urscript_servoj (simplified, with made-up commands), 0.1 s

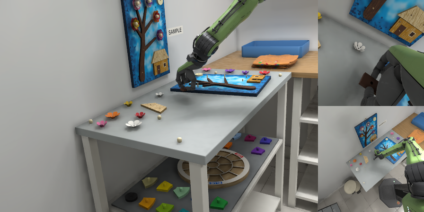R joints -38 51 95 -58 108, 232 -542 34, 2 -4 -100, 26 -96 5, 10, tips 19 29 107, 18 63 108, 7 44 65, -10 42 57. Torso joints 844. Base. Camera 732 546 379, -31 -90 -32, -93 36 -10
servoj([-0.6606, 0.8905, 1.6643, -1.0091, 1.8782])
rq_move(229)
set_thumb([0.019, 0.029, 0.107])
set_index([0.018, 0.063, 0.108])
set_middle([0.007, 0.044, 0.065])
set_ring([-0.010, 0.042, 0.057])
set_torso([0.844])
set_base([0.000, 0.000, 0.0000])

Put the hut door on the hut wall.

servoj([-0.5795, 0.8232, 1.6962, -1.1786, 1.8999])
rq_move(255)
set_thumb([0.018, 0.038, 0.103])
set_index([0.020, 0.053, 0.104])
set_middle([0.007, 0.045, 0.063])
set_ring([-0.010, 0.042, 0.056])
set_base([0.000, 0.000, -0.0001])
